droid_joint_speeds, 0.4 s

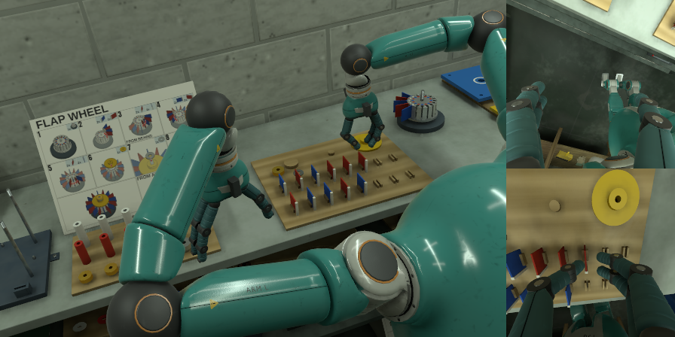R joints 139 69 -96 106 -69 88 -10, 488 -180 84, -2 -8 -100, -32 -95 8, 17, tips 0 -18 145, 12 17 147, -12 17 147. L joints 150 109 -78 127 -51 112 -32, 311 319 208, 0 0 -100, 0 -100 0, 126, tips 0 75 145, 12 -74 147, -12 -74 147. Torso joints 365. Base. Camera -270 594 777, 71 -41 -57, -57 -81 -13

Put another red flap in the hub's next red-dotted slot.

[-0.04, -0.03, -0.01, 0.02, -0.03, -0.04, 0.04, 0.86, 0.000, 0.000, 0.000, 0.000, 0.000, 0.000, 0.000, 0.000, 0.000, 0.00, 0.00, 0.00, 0.00, 0.00, 0.00, -0.01, 0.00, 0.000, 0.000, 0.000, 0.000, 0.000, 0.000, 0.000, 0.000, 0.000, 0.000, 0.000, 0.000, 0.000]
